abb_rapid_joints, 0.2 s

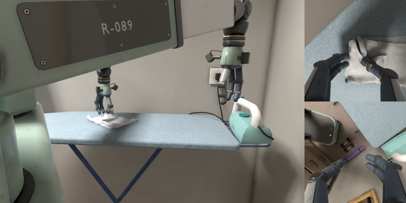R joints -16 102 204 0 -102 -2, 635 2 1063, -1 0 -100, 95 32 -1, 50, tips 0 -34 145, 12 33 146, -12 33 147. L joints 45 87 118 -3 -85 62, 426 565 907, -2 6 -100, 29 -96 -6, 30, tips 0 24 145, 12 -23 146, -12 -23 146. Torso joints 669. Camera 134 -395 1182, 50 84 -22, 86 -51 1
T_ROB_R: MoveAbsJ [-16.3,101.9,203.7,0.3,-102.2,-2.3], vmax, fine, tool0;
T_ROB_R: g_MoveTo 49.7;
T_ROB_R: Set_thumb [0.0,-33.9,145.4];
T_ROB_R: Set_index [11.5,32.6,146.4];
T_ROB_R: Set_middle [-11.5,33.2,146.6];
T_ROB_L: MoveAbsJ [45.0,87.1,118.1,-3.0,-85.5,62.1], vmax, fine, tool0;
T_ROB_L: g_MoveTo 29.9;
T_ROB_L: Set_thumb [0.0,23.9,145.2];
T_ROB_L: Set_index [11.5,-22.9,146.3];
T_ROB_L: Set_middle [-11.5,-23.3,146.4];
Set_torso [669.3];

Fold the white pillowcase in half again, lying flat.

T_ROB_R: g_MoveTo 49.8;
T_ROB_R: Set_thumb [0.0,-34.0,145.3];
T_ROB_R: Set_index [11.5,32.6,146.2];
T_ROB_R: Set_middle [-11.5,32.9,146.5];
T_ROB_L: MoveAbsJ [47.6,87.5,132.4,-3.0,-85.7,59.5], vmax, fine, tool0;
T_ROB_L: g_MoveTo 30.2;
T_ROB_L: Set_thumb [0.0,23.8,145.3];
T_ROB_L: Set_index [11.5,-22.8,146.3];
T_ROB_L: Set_middle [-11.5,-23.1,146.4];
